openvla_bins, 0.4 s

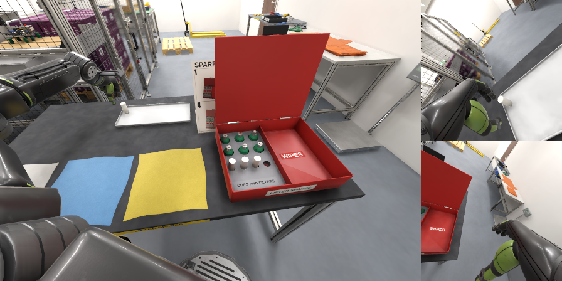R 490 -110 176, 0 70 72, 34 -67 65, 96, tips 15 -12 123, 21 106 124, 4 106 125, -13 107 122, -28 104 102. L -438 -194 698, -15 62 77, 12 78 -61, 41, tips 15 -19 124, 24 -74 125, 7 -75 125, -10 -40 66, -22 -39 59. Base. Head 20 46. Camera 484, 0 -69 -72

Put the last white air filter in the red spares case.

128 128 128 128 128 128 255 128 128 128 128 128 128 128 128 128 128 128 128 128 128 128 122 112 151 128 127 127 108 128 128 128 128 128 128 128 128 128 128 128 128 128 128 128 128 128 128 128 128
